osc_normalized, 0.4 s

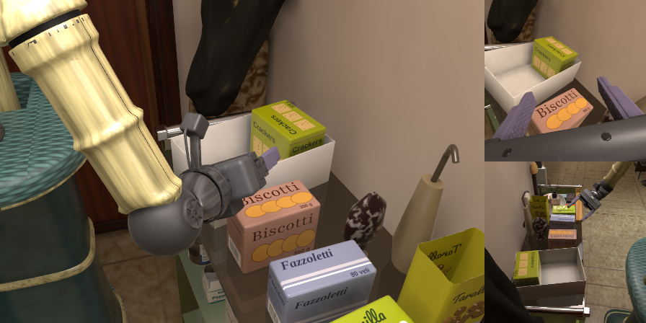R 279 438 1074, -72 62 -31, 44 76 48, 84. Camera 772 280 1458, -77 24 -59, 28 96 2

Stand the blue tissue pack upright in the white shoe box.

[0.090, 0.077, -0.026, 0.102, -0.343, 0.267, -0.53]
